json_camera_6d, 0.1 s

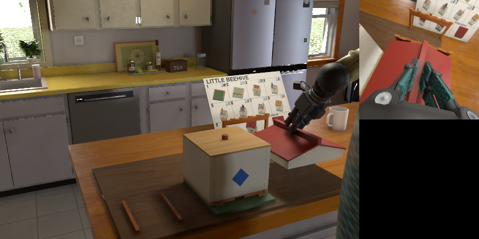R 386 16 1183, -23 58 78, 92 -12 37, 16. Base. Camera 567, -1 -95 -30
{"arm": {"position": [0.386, 0.016, 1.183], "rotation": [-0.311, -0.802, 0.509, 0.922, -0.124, 0.367], "gripper": 0.016}, "base": [0.000, 0.000, 0.000]}

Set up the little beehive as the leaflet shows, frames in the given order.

{"arm": {"position": [0.381, -0.034, 1.165], "rotation": [-0.311, -0.804, 0.507, 0.922, -0.126, 0.365], "gripper": 0.008}, "base": [0.000, 0.000, 0.000]}
